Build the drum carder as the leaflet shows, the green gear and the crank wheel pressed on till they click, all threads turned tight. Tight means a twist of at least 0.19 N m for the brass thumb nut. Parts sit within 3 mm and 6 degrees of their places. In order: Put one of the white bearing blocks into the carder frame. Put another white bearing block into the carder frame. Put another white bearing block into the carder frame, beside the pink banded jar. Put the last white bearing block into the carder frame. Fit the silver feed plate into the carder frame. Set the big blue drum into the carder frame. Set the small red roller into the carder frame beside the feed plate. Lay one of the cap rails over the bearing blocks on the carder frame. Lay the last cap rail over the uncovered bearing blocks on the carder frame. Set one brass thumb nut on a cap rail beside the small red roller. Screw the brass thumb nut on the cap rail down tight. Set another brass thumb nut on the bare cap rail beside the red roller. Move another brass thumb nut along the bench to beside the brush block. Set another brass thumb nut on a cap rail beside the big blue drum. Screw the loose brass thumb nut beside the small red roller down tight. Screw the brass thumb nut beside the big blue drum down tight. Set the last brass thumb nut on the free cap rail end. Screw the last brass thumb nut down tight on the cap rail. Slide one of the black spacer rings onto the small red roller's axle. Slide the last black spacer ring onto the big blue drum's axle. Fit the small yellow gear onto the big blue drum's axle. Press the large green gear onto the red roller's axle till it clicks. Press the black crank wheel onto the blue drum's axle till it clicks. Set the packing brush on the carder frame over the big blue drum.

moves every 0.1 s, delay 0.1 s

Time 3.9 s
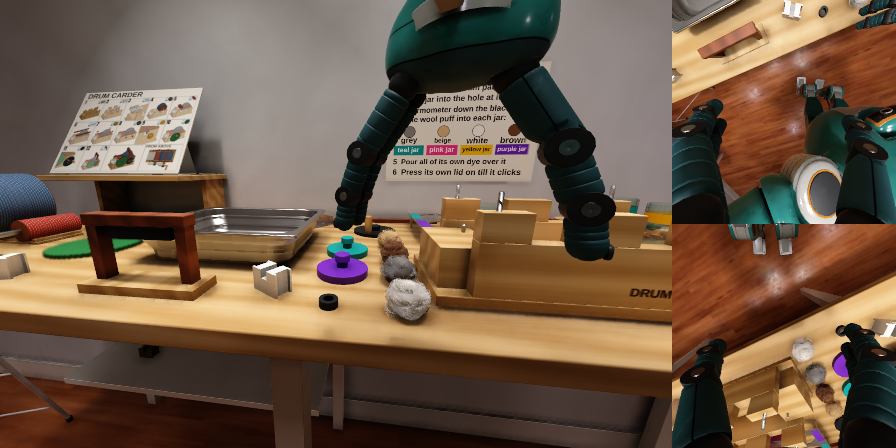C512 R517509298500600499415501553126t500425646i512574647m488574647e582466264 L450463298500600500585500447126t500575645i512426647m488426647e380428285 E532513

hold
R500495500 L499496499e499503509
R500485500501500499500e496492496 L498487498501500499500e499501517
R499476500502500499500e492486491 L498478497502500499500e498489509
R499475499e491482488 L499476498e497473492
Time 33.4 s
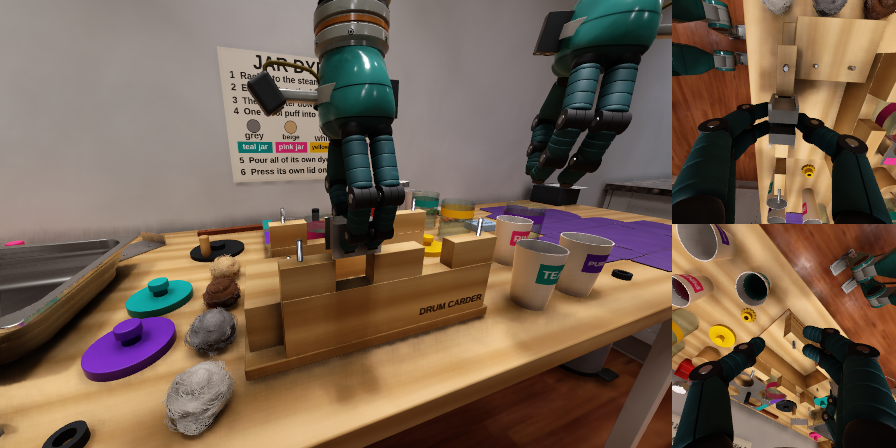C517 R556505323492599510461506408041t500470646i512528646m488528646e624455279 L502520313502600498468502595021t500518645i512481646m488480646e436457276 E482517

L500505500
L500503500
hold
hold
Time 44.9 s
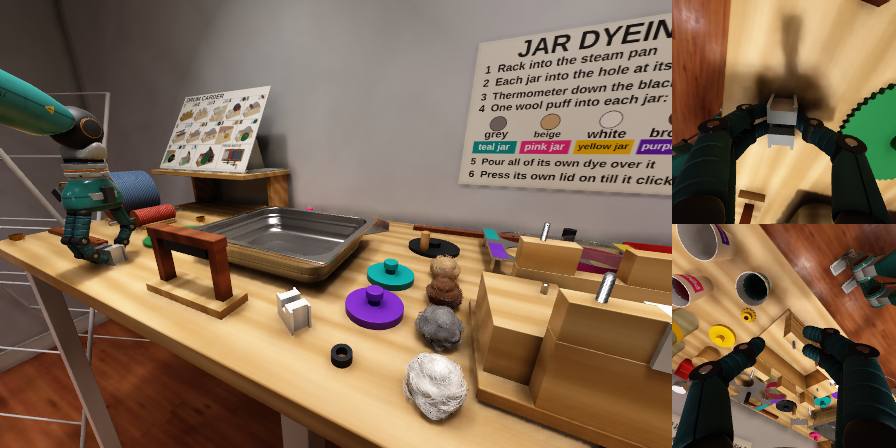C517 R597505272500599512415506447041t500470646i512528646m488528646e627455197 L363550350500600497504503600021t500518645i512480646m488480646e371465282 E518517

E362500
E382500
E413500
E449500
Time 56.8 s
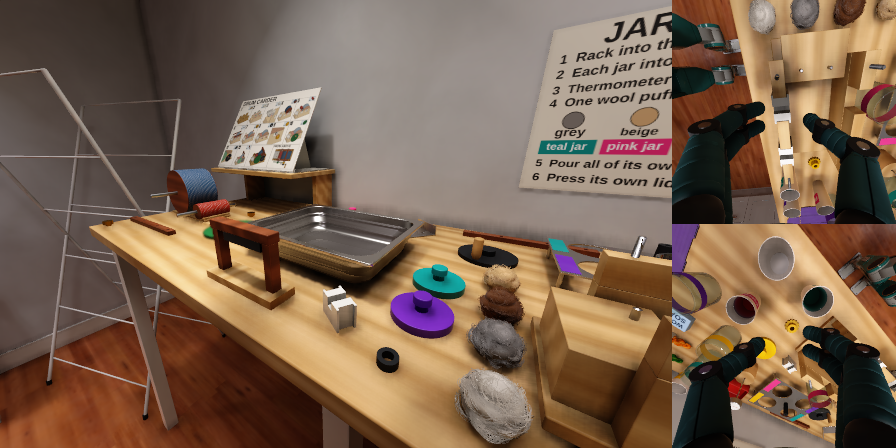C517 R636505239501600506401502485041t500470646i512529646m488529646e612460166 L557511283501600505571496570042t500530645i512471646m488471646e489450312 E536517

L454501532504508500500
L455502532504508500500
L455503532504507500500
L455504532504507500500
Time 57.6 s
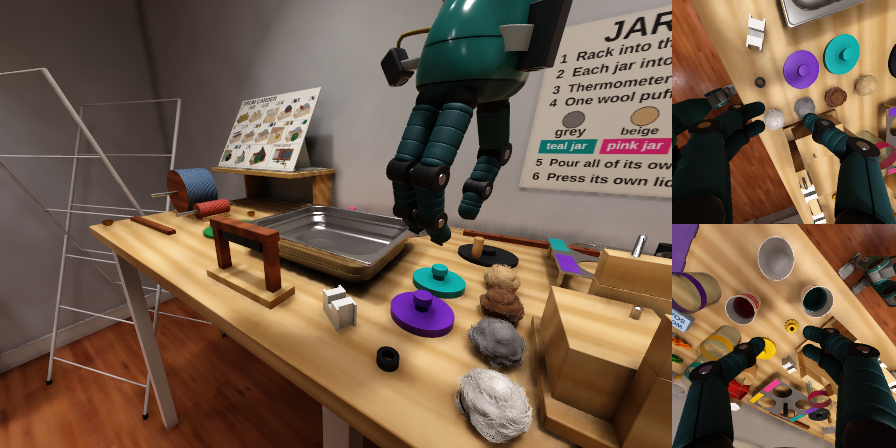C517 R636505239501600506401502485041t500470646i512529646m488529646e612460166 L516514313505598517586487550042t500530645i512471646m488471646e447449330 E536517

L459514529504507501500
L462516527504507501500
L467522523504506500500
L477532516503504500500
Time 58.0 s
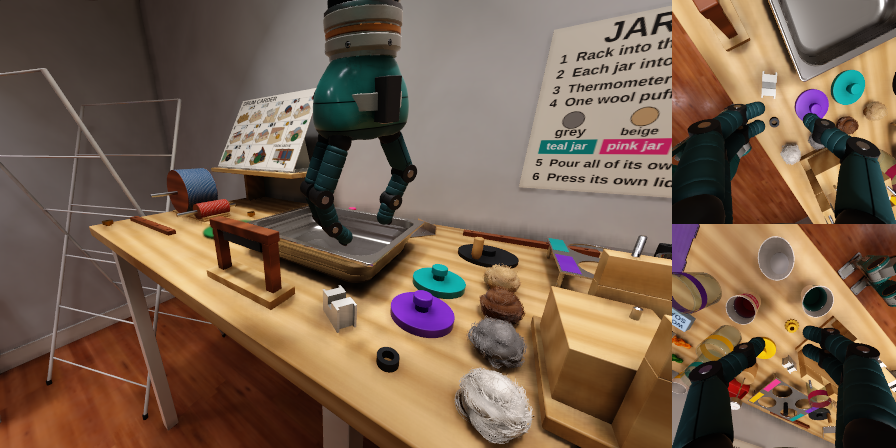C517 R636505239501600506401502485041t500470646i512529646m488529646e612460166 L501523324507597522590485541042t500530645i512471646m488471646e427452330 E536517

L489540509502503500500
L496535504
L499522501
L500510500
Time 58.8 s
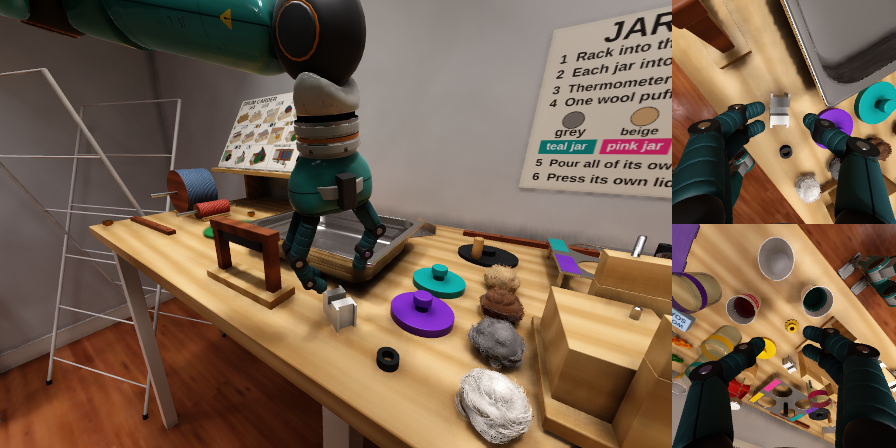C517 R636505239501600506401502485041t500470646i512529646m488529646e612460166 L499536325507597523591484539042t500530645i512471646m488471646e425459331 E536517

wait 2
L500510499
L500519499
L500523500
L501521500
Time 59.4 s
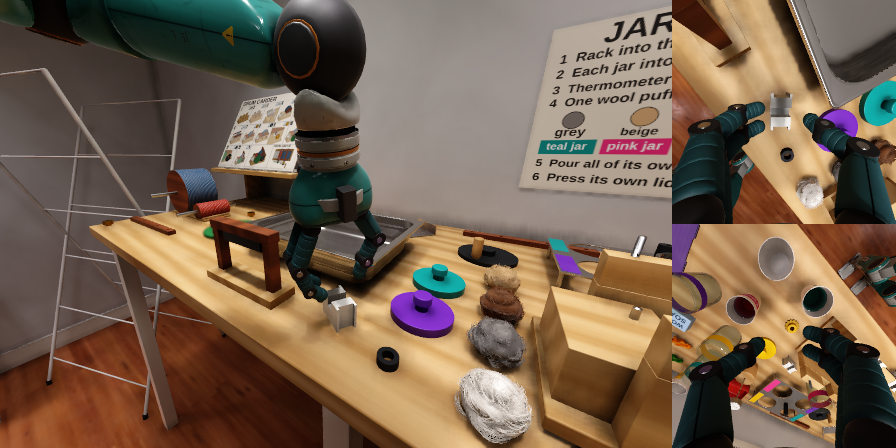C517 R636505239501600506401502485041t500470646i512529646m488529646e612460166 L499541325507597523591485539042t500530645i512471646m488471646e427463332 E536517

L500520500
L500517500
L500511500
hold
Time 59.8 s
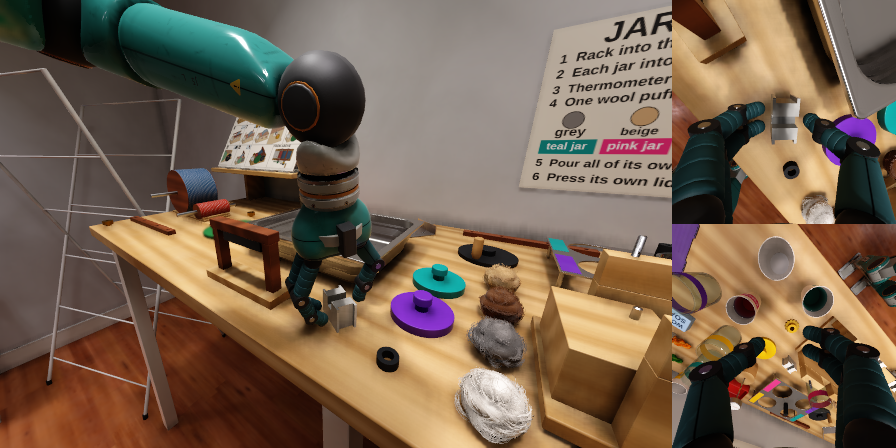C517 R636505239501600506401502485041t500470646i512529646m488529646e612460166 L499549325507597523591485539042t500530645i512471646m488471646e428467333 E536517

hold
L500501500
Lt500496500i500504500m500504500
hold
L500501500500500500500t500495500i500505500
Lt500495500i500504500m500504500
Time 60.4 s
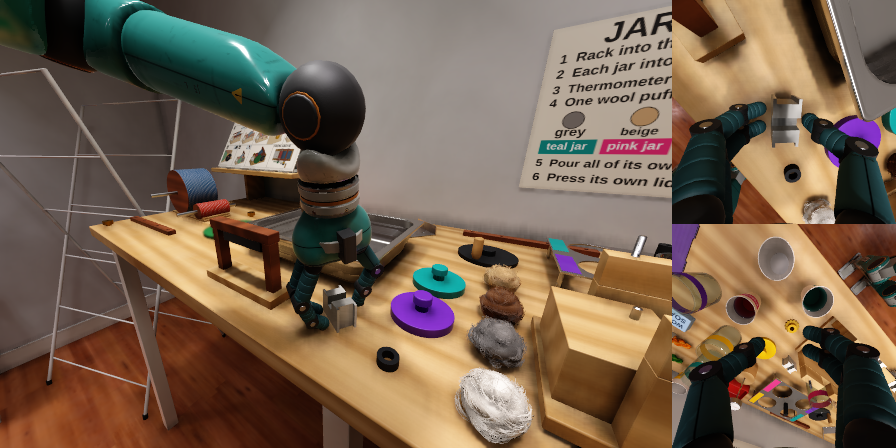C517 R636505239501600506401502485041t500470646i512529646m488529646e612460166 L499550325507597523591485539035t500526645i512475646m488474646e428467333 E536517

Lt500496500i500504500m500504500
Lt500496500i500504500m500504500
Lt500496500i500504500m500504500
Lt500496500i500504500m500504500
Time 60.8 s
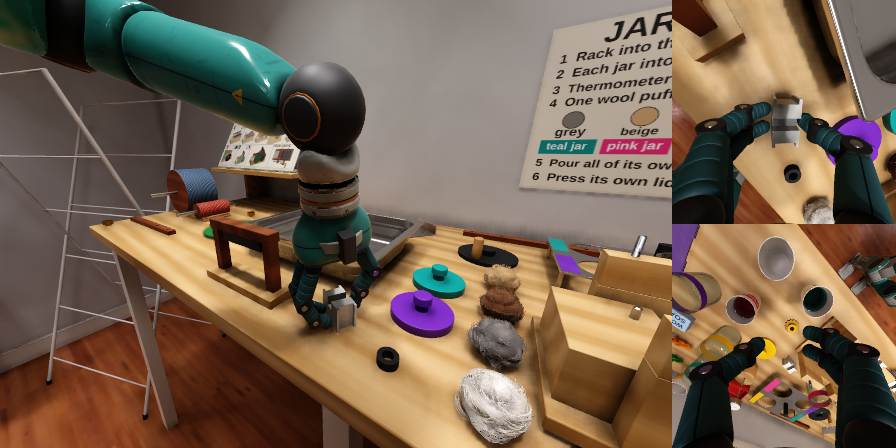C517 R636505239501600506401502485041t500470646i512529646m488529646e612460166 L499550325507597523591485539027t500522645i512479646m488478646e428467333 E536517

Lt500501500i500499500
Lt500494498i500504499m500503499
Lt500482493i500513495m500512496
Lt500471486i500522491m500520492
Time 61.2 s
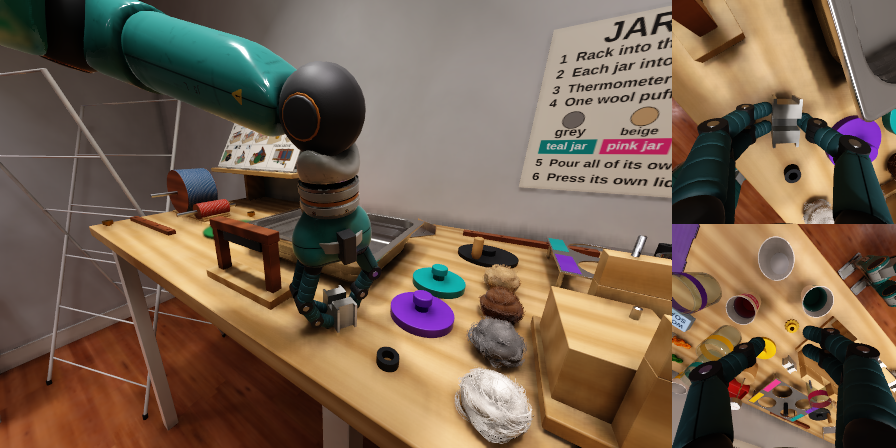C517 R636505239501600506401502485041t500470646i512529646m488529646e612460166 L499550325507597523591485539023t500520645i512480646m488479646e428467333 E536517

Lt500471485i500524490m500523491
Lt500472485i500525490m500524490
hold
Lt500473486
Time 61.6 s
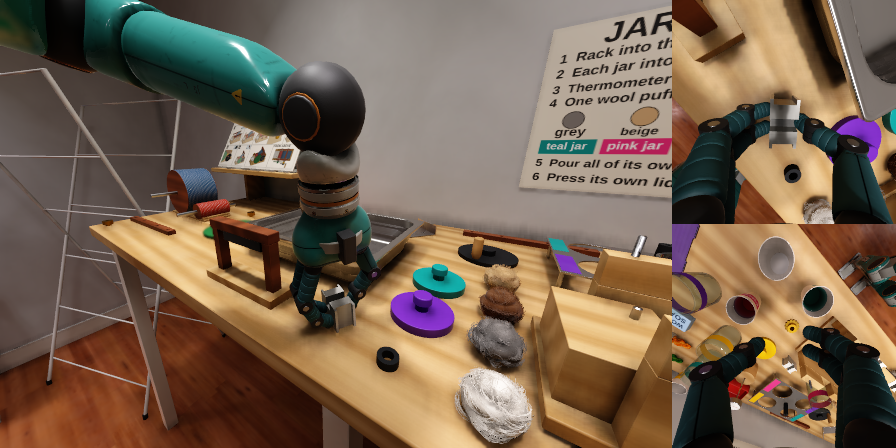C517 R636505239501600506401502485041t500470646i512529646m488529646e612460166 L499550325507597523591485539021t500518644i512480646m488480646e428467333 E536517

hold
L500497500
L500485500
L500470500
L501458499500499500500e495474496
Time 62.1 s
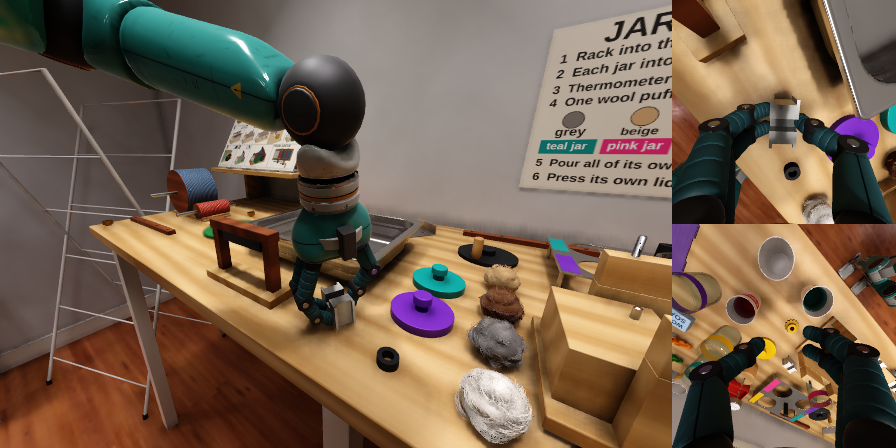C517 R636505239501600506401502485041t500470646i512529646m488529646e612460166 L499545325507597523591485539021t500518644i512480646m488480646e427463332 E536517

L502453498500498500500
L507453497499496500500
L512459495499493501500
L520467492499490501500
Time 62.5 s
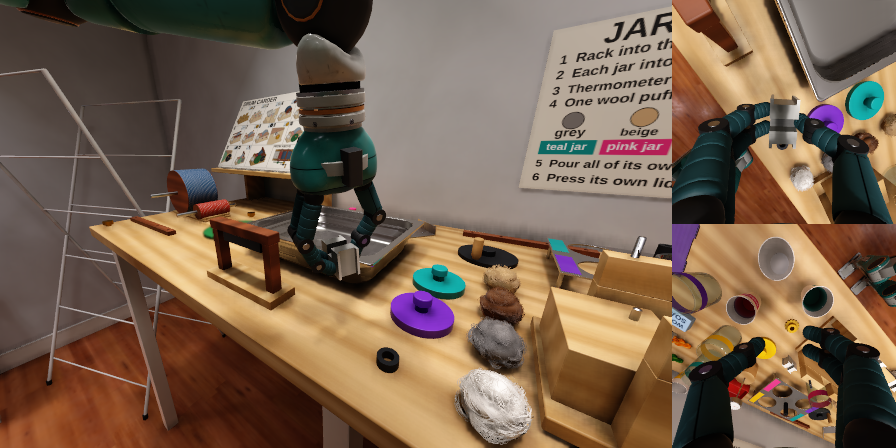C517 R636505239501600506401502485041t500470646i512529646m488529646e612460166 L501526324506597522589485543021t500518644i512480646m488480646e428454331 E536517

L528475488499488500500
L538484484498485500500
L542492482498485500500e553495497
L529498488499490500500
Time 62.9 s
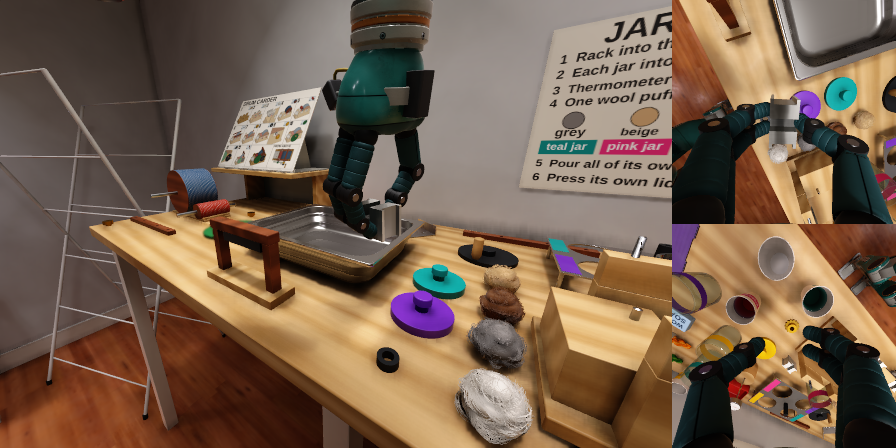C517 R636505239501600506401502485041t500470646i512529646m488529646e612460166 L514517318501598521579486560021t500518644i512480646m488480646e446451330 E536517

L511500495
hold
hold
hold
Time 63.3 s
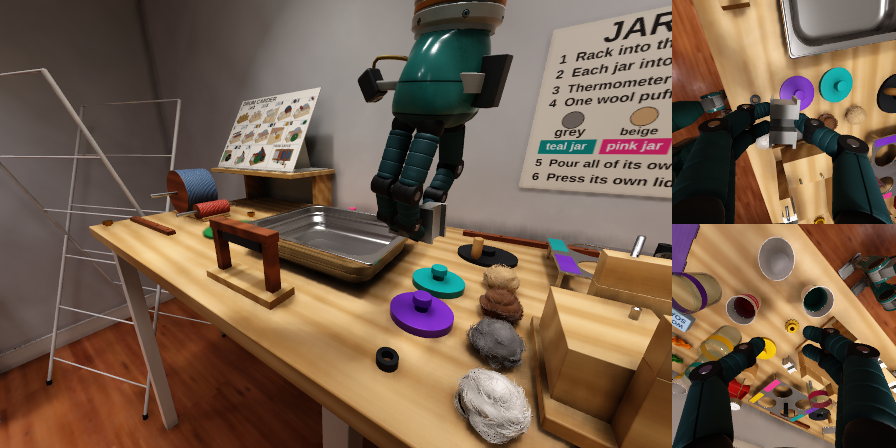C517 R636505239501600506401502485041t500470646i512529646m488529646e612460166 L519516316500598521575486565021t500518644i512480646m488480646e450450330 E536517

hold
B503498500
B510491500
B520483500
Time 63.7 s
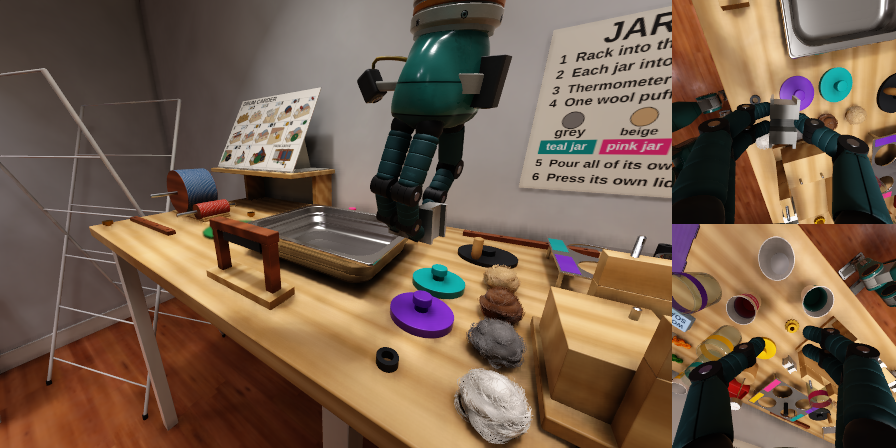C517 R636505239502600506401503485041t500470646i512529646m488529646e614460166 L519516316501598521575486564021t500518644i512480646m488480646e451450330 E536517

L504501501t500474487i500525489 B528476501
B530474501
B527477501
B518485500
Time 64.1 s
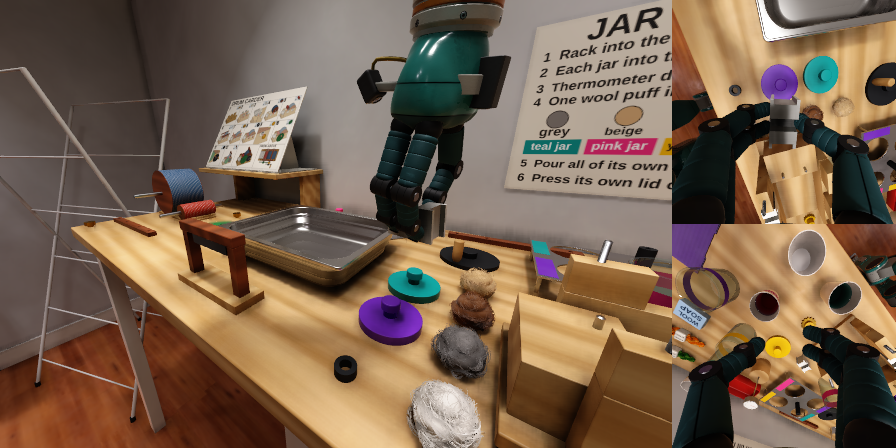C517 R636505239501600506401502485041t500470646i512529646m488529646e613460166 L519517316500598520575487564021t500518644i512480646m488480646e450450330 E536517

hold
hold
B500500500
E490500
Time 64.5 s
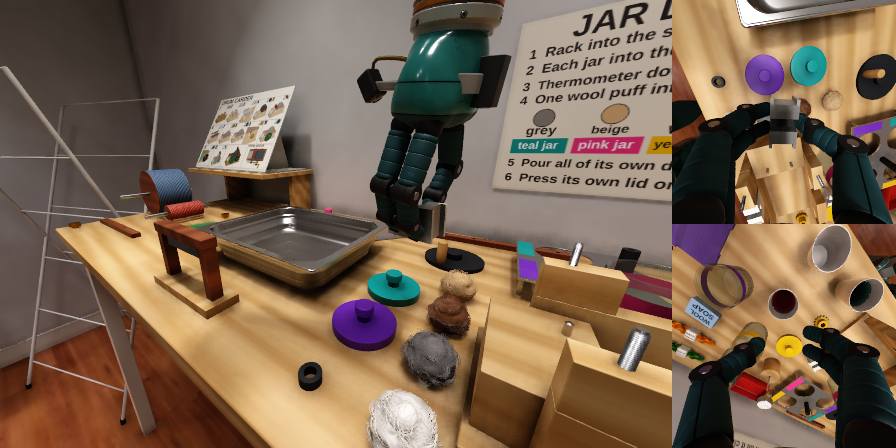C517 R636505239501600506401502485041t500470646i512529646m488529646e612460166 L519516316500598521575486564021t500518644i512480646m488480646e450450330 E536517

E466500
E433500
E401500
E379500
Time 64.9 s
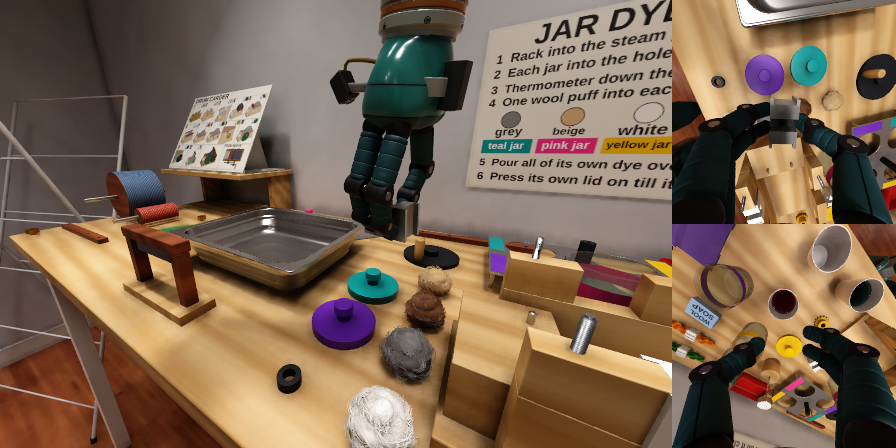C517 R633505262500600506405502469041t500470646i512529646m488529646e621460186 L505516319497598520563486576021t500518644i512480646m488480646e434450320 E526517

E373500
E382500
E407500
E443500
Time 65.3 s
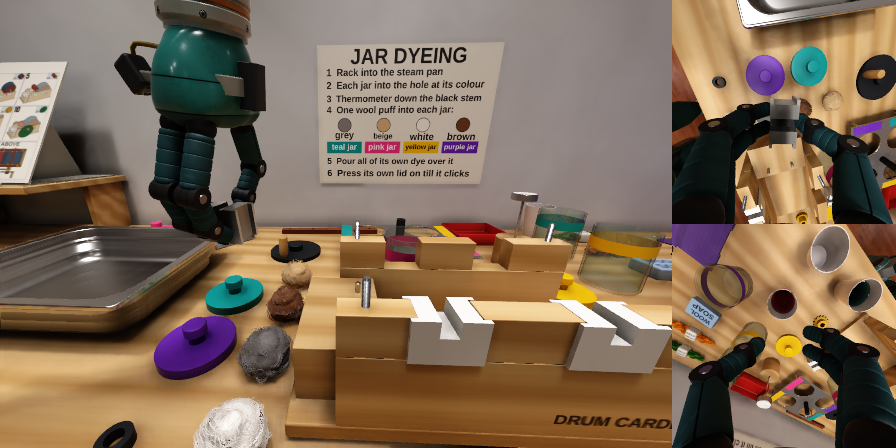C517 R600505326497600505433502425041t500470646i512529646m488529646e628460254 L461516311487598516517486598021t500518644i512480646m488480646e399450277 E496517

hold
hold
Lt500474488m500525489
hold
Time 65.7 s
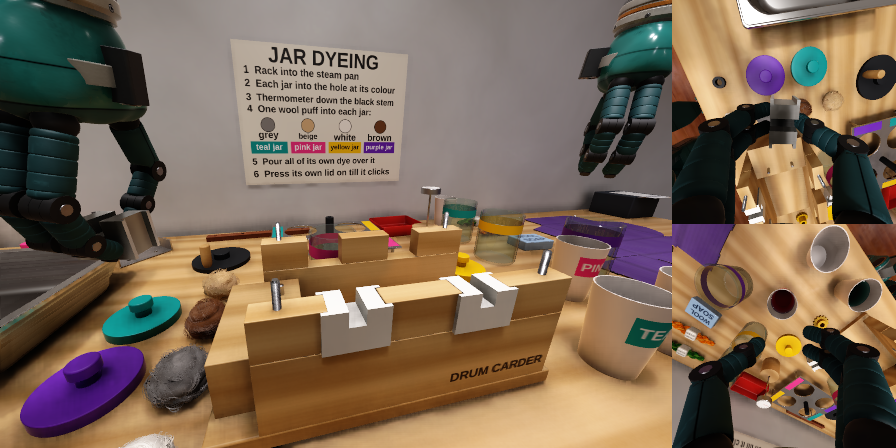C517 R586505340497600505445502417041t500470646i512529646m488529646e624460272 L451516305485598514503486599021t500518644i512480646m488480646e393450263 E488517

hold
hold
Rt500496500i500504500m500504500 L516488507500497500500
Rt500495500i500505500m500505500 L532478514500495501500
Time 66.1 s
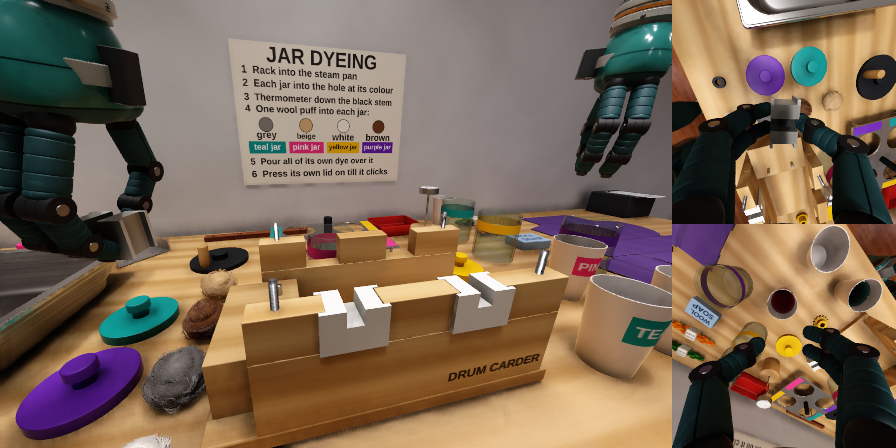C517 R586505340497600505445502417041t500470646i512529646m488529646e624460273 L451516305485598514502486599021t500518644i512480646m488480646e396450264 E488517

Ri500505500m500505500 L542481519500494501500
L544491520500493501500
L545496521501492501500
L545498521501492501500
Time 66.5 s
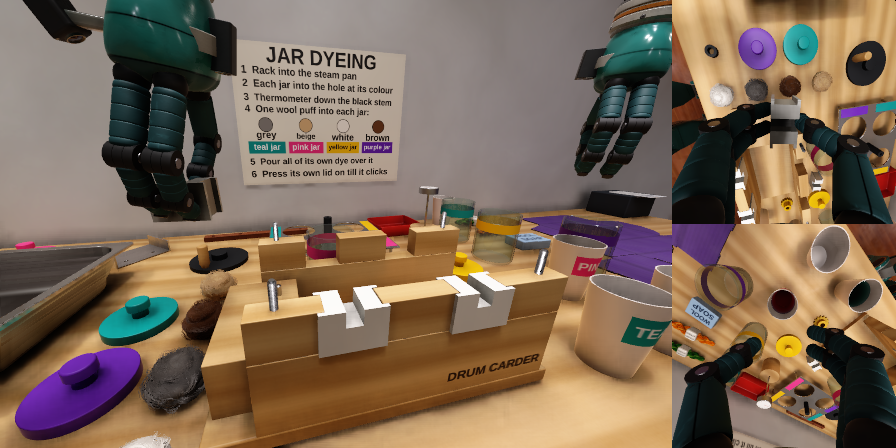C517 R586505340497600505445502417051t500466646i512533646m488533646e624460273 L471509314482598512491486599021t500518644i512480646m488480646e415447274 E488517

L545501520501493501500
L544503519501493501500
L537510517501494500500
L528517513501495500500
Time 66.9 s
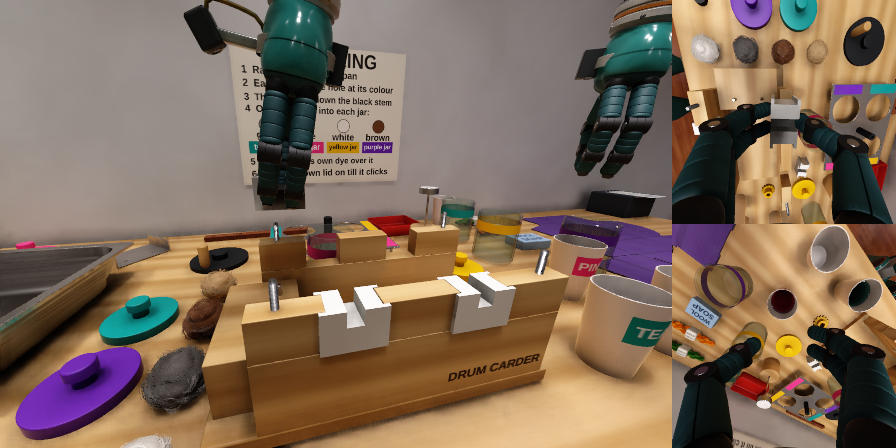C517 R586505340497600505445502417051t500465646i512534646m488534646e624460273 L488510322479597511482485597021t500518644i512480646m488480646e436450280 E488517

L515519508
L505516503
L500510500
L500505499
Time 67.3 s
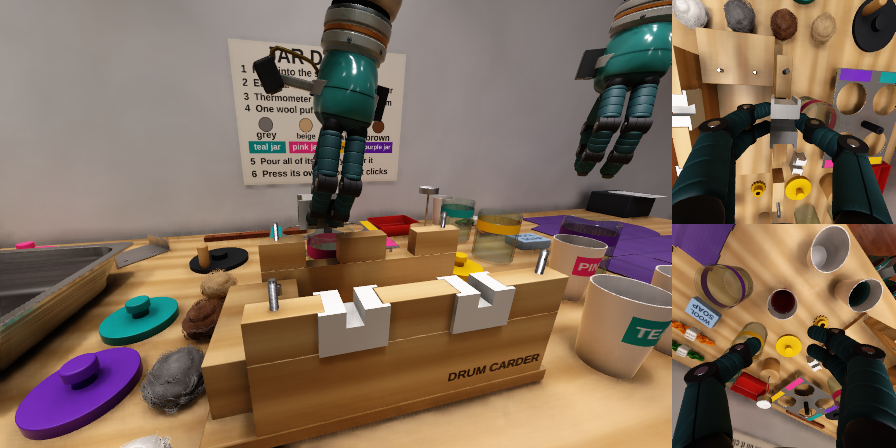C517 R586505340497600505445502417051t500465646i512534646m488534646e624460273 L494518324479597511479485597021t500518644i512480646m488480646e441454282 E488517

L500501500
hold
hold
hold
hold
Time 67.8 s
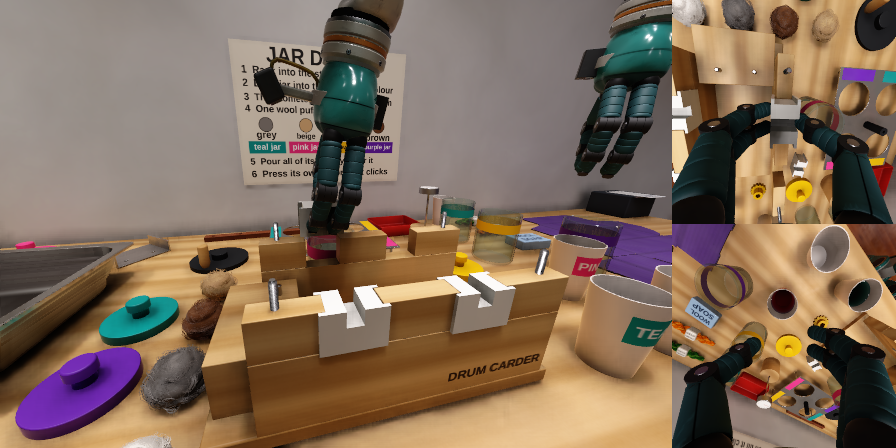C517 R586505340497600505445502417051t500465646i512534646m488534646e624460273 L493518324479597511479485597021t500518644i512480646m488480646e441454282 E488517

L500501501498500500500
L500502503496499499500
L500502504495499499500
L500502503496500499500
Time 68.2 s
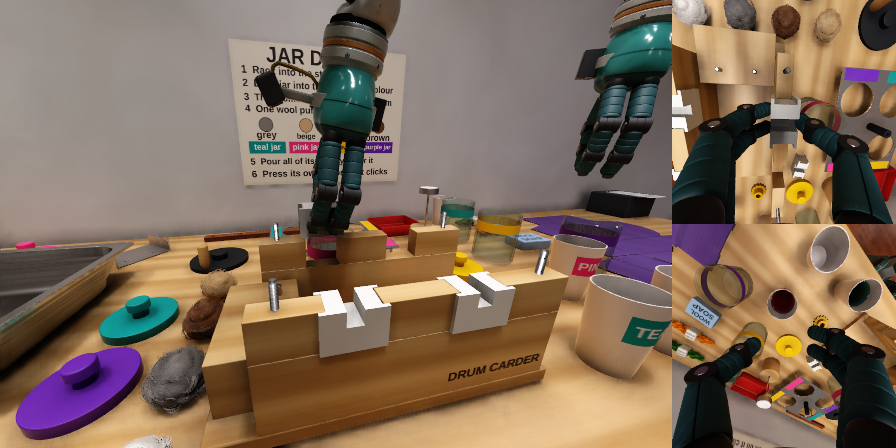C517 R586505340497600505445502417051t500465646i512534646m488534646e624460273 L493519325480598506478489597021t500518644i512480646m488480646e442455282 E488517

L500501501497500499500
L500500500499500500500
hold
hold
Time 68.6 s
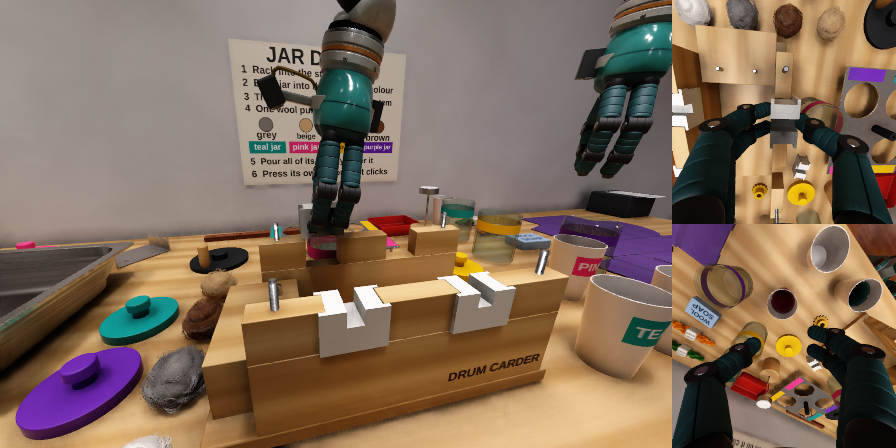C517 R586505340497600505445502417051t500465646i512534646m488534646e624460273 L493519325480598504478492597021t500518644i512480646m488480646e443456282 E488517

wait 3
L500502501
L500504501
L500505500
L500504500
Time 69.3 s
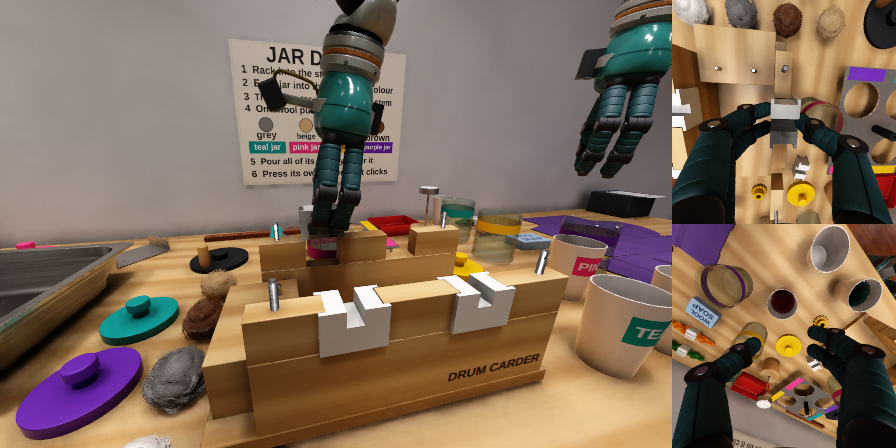C517 R586505340497600505445502417051t500465646i512534646m488534646e624460273 L493520326480598504478492597021t500518644i512480646m488480646e443457282 E488517

L500504500
L500505500
hold
hold
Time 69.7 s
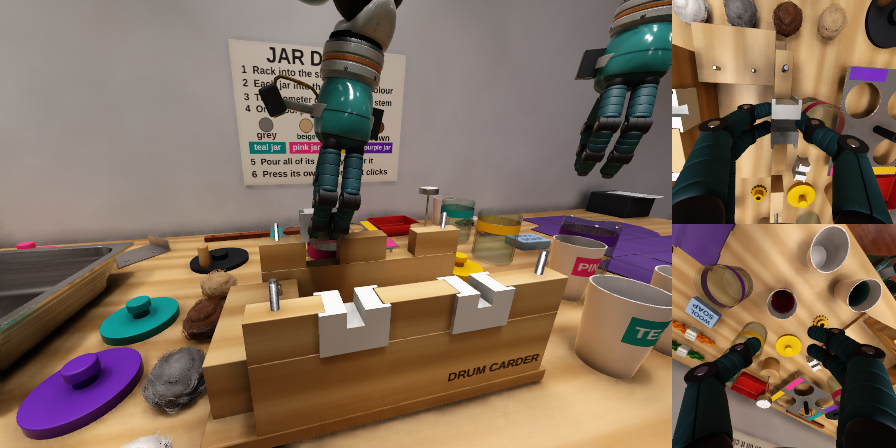C517 R586505340497600505445502417051t500465646i512534646m488534646e624460273 L494521326480598504478492597021t500519645i512481645m488481645e443457282 E488517

hold
hold
hold
L500503500
L500502499
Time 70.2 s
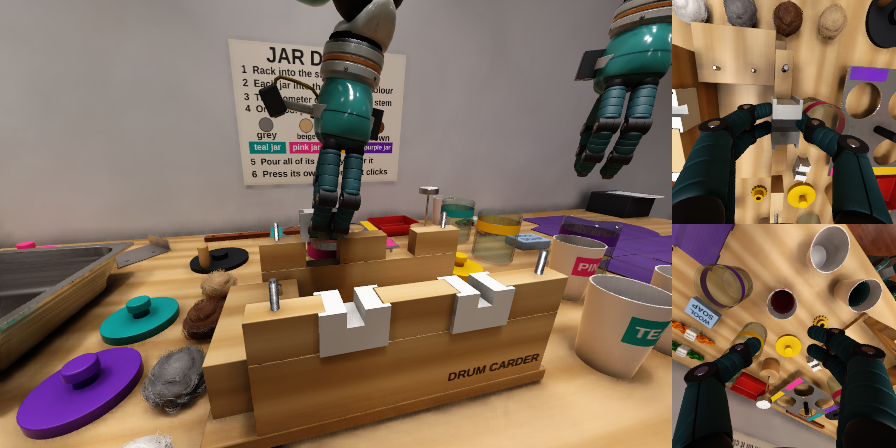C517 R586505340497600505445502417051t500465646i512534646m488534646e624460273 L494521326480598504478492597021t500519645i512481645m488481645e443457282 E488517

hold
L500502499
L500500499
hold
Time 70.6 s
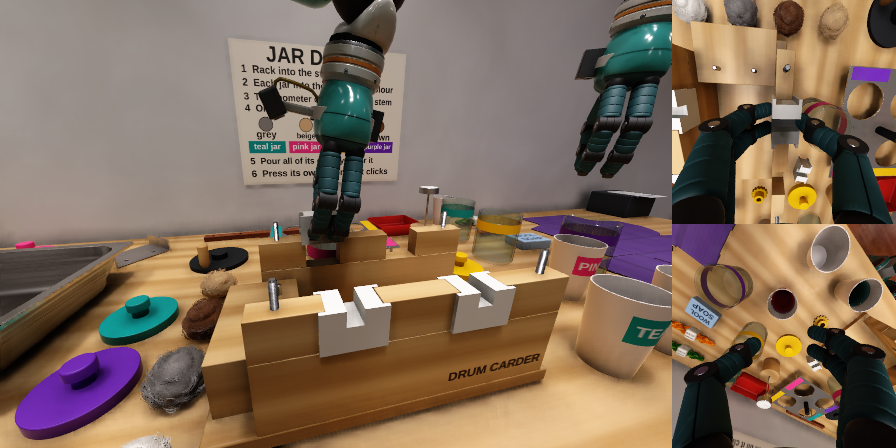C517 R586505340497600505445502417051t500465646i512534646m488534646e624460273 L494521325480598504478492597021t500519645i512481645m488481645e443457282 E488517

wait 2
L500501500
L500501501
L500501501
hold
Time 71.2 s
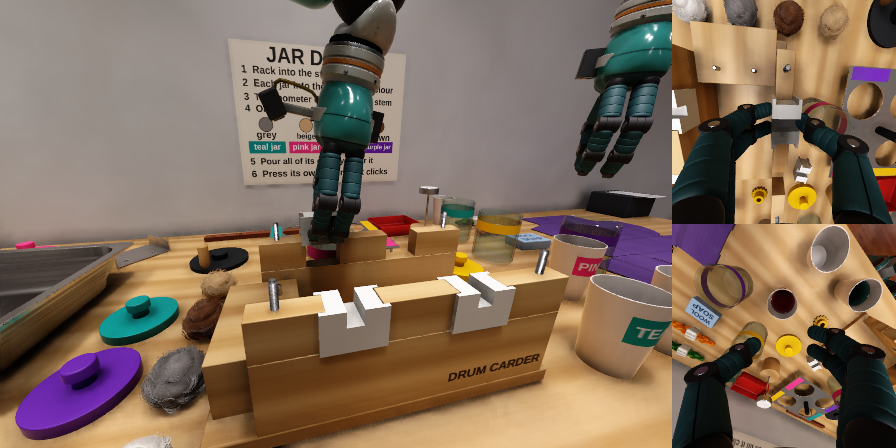C517 R586505340497600505445502417051t500465646i512534646m488534646e624460273 L494522326480598504478492597021t500519645i512481645m488481645e443457282 E488517

hold
L500506500
L500512500
L500515501
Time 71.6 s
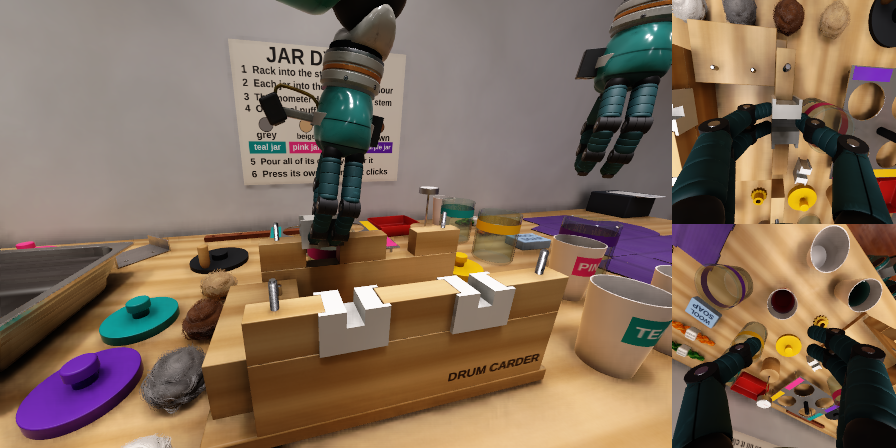C517 R586505340497600505445502417051t500465646i512534646m488534646e624460273 L493524326480598504478492597021t500519645i512481645m488481645e443459282 E488517

L500514501
L500512501
L499508501
L499504501
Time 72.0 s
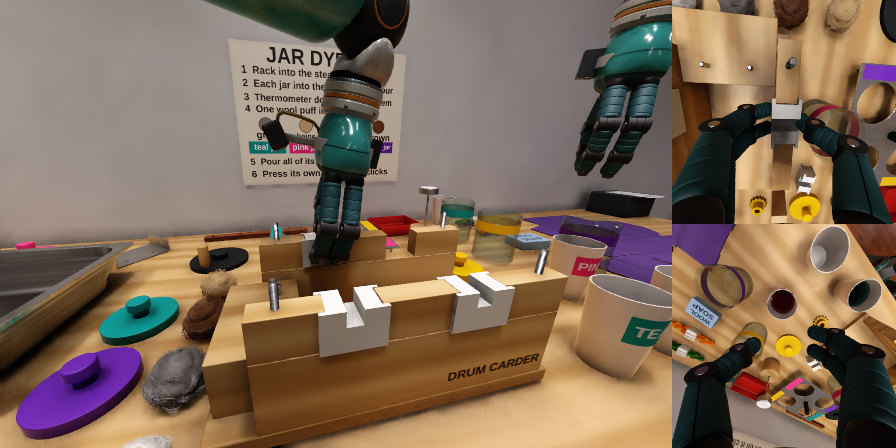C517 R586505340497600505445502417051t500465646i512534646m488534646e624460273 L494529326480598504478492597021t500519645i512481646m488481645e443461283 E488517

hold
hold
R477504505496493500500t500501500i500499500m500499500 Lt500485495i500512496m500512496
R455507509492486499500t500512498i500491499m500491499 Lt500501500i500501500m500501500
R443509512490483499500t500503500i500497500m500497500 Lt500501500i500499500m500499500
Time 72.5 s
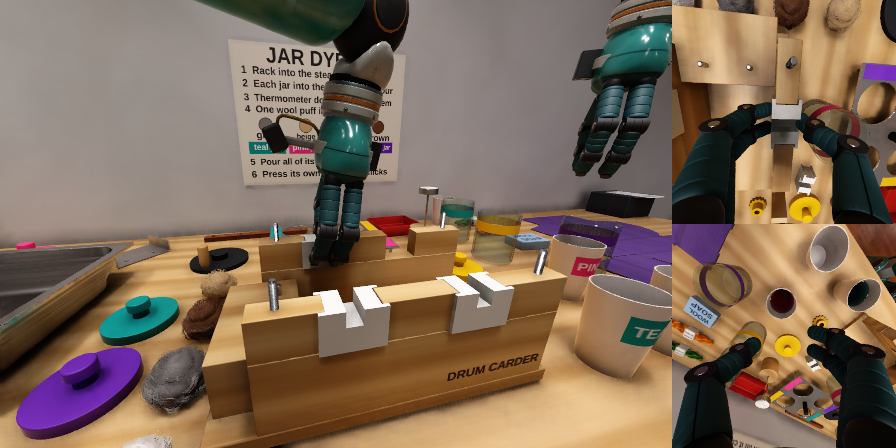C517 R576506342496600499453497412047t500468645i512532646m488532646e618463281 L493529326480598504478491597023t500520645i512480646m488480646e443461283 E488517

R444508511490483500500t500512497i500491498m500491498 L499500501t500503500i500498500m500498500
R445508510491483501500t500498501i500500501m500500501e454503535 L501489500t500503500i500497500m500497500
R446508510491483501500e452496530 L501477499t500506500i500496500m500496500
R447509509491484502500e449494526 L496468497i500496500m500495500
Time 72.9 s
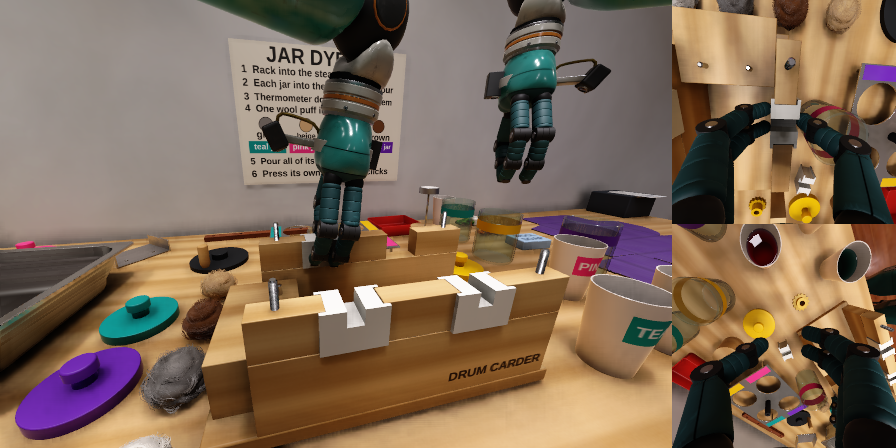C517 R556509345498599485474485405036t500474644i512527646m488527646e598465296 L494526326480598504478492597028t500523645i512478646m488477646e443459282 E488517

R448512509491485502500i500501500m500501500e446500523 L489467494m500497500
R458518508493488502500e453507517 L481470491500500499500
R468527506495491502500e464514511 L473479486m500500501
R483525504498495502500 L466485483499500499500
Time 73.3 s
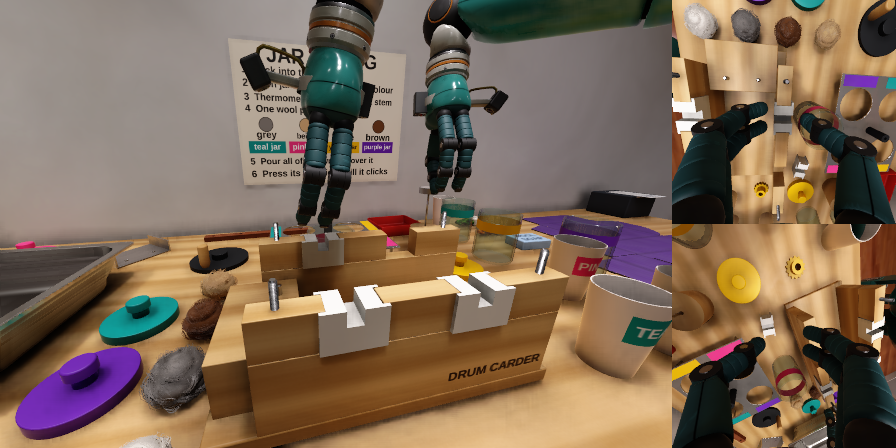C517 R534518349499596472496472404041t500470646i512529647m488529647e578467304 L486512322481598504478492597036t500527645i512474646m488474646e433451280 E488517

R495519501500498501500 L460492481499500499500
R501512500 L456498478
R501505500 L455501477499500499500
L457509479499499498500
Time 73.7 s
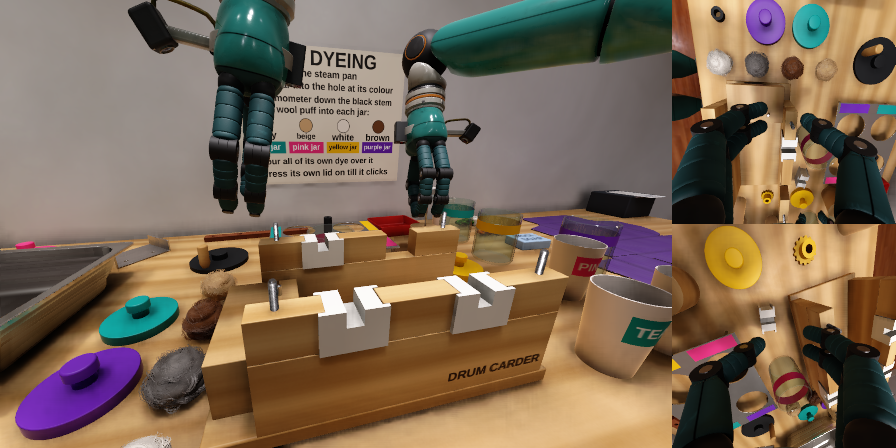C517 R533523349499596471498471404041t500470646i512529646m488529646e577470304 L468510313483598504478492597036t500527645i512474646m488474647e413449274 E488517

L463514483e463503482
L478511490
hold
hold
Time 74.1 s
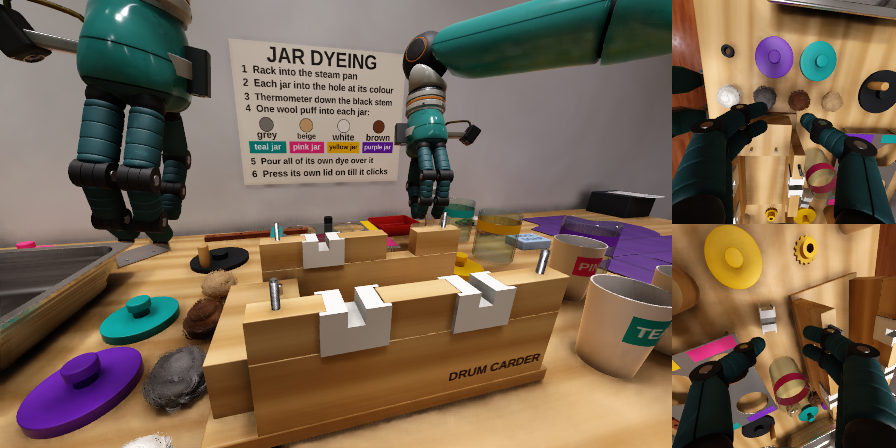C517 R533523349499596472498472404041t500470646i512529646m488529646e577470305 L458514308484599503477493597036t500527645i512474646m488474647e402450269 E488517

hold
hold
hold
R499512500
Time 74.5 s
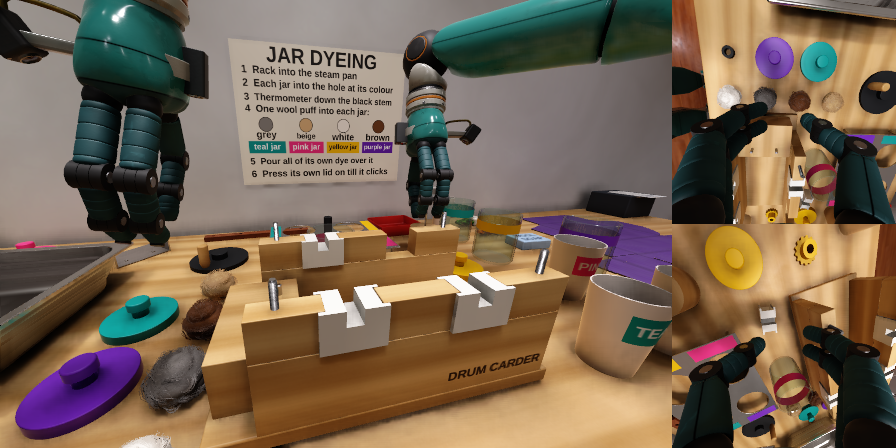C517 R533523349499596472498472404041t500470646i512529646m488529646e577470304 L458514308484599503477493597036t500527645i512474646m488474647e403450269 E488517

R498524500
R498529499 L500501500
R499526500
R499524500
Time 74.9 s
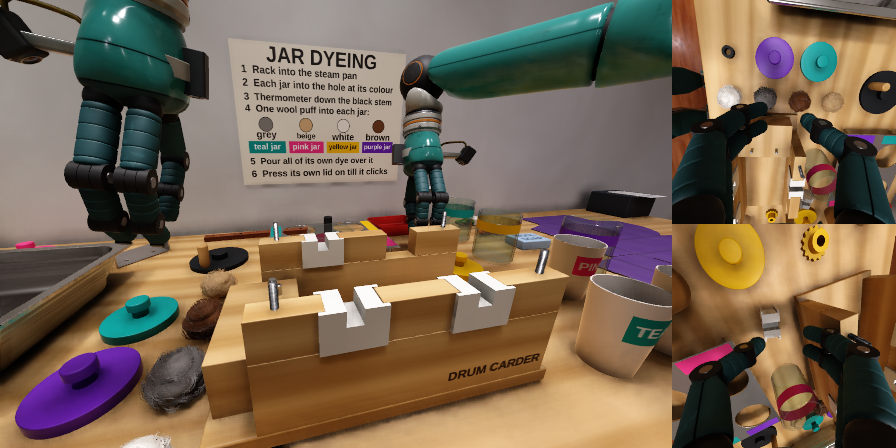C517 R533534349499596472498472404041t500470646i512529646m488529646e577476304 L458514308484599503477493597036t500527645i512474646m488474647e403450269 E488517

R500524500
R500524500
R500523500
R499522500e496508500
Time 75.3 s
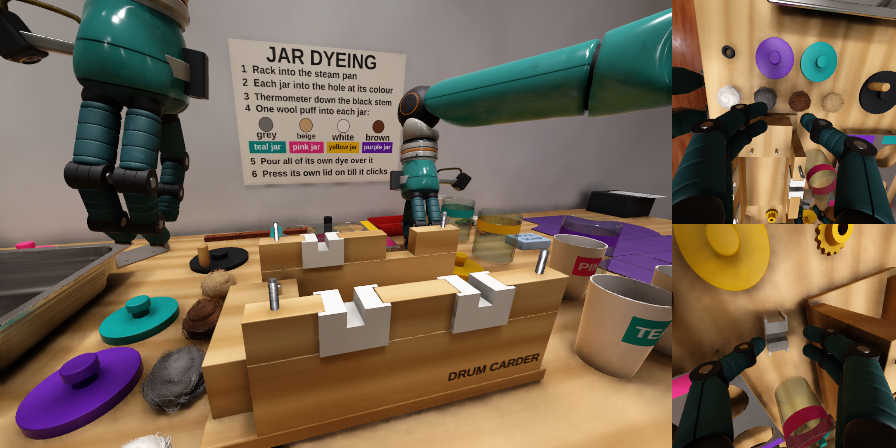C517 R533544349499596472498472404041t500470646i512529646m488529646e576481304 L458514308484599503477493597036t500527645i512474646m488474647e403450269 E488517

R500521500e496507500
R500513500500500500500
hold
hold
